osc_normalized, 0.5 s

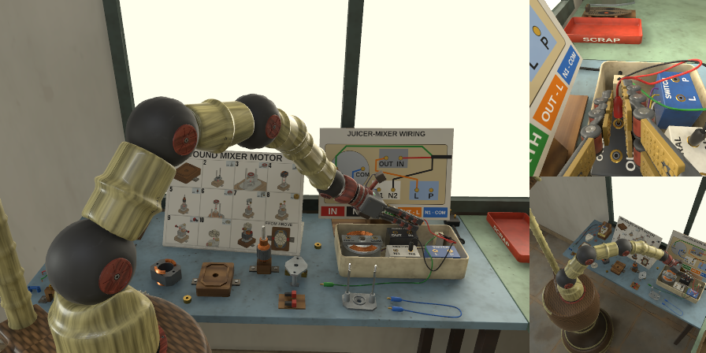R 895 -186 103, 57 -68 -47, -76 -65 3, 10. Base. Camera -227 -553 792, 70 57 -44, 63 -78 -2

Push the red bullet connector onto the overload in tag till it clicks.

[-0.041, 0.040, -0.029, 0.000, 0.000, 0.000, 1.00, 0.000, 0.000, 0.000]
